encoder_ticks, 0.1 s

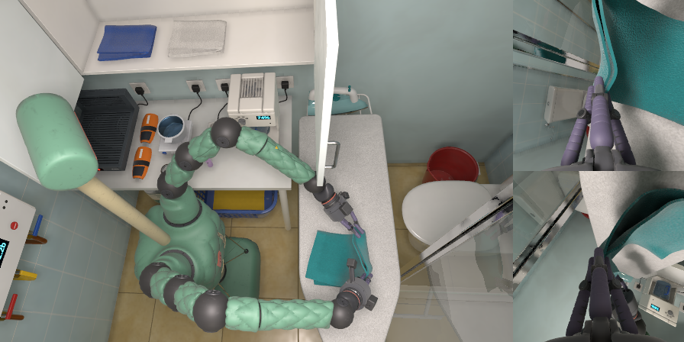R joints 3 45 -13 79 22 43 36, 747 -149 1054, 46 52 -73, -67 -34 -66, 9. L joints -6 36 6 90 -103 -18 41, 732 8 1036, 63 -58 -51, -77 -52 -36, 10. Torso joints 170. Camera 543 -349 2297, -13 43 -89, 99 5 -12
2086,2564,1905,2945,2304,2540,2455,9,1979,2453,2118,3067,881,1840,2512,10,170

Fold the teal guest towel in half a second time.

2079,2466,1912,3048,2322,2547,2317,1,1968,2330,2166,3155,972,1846,2412,0,170
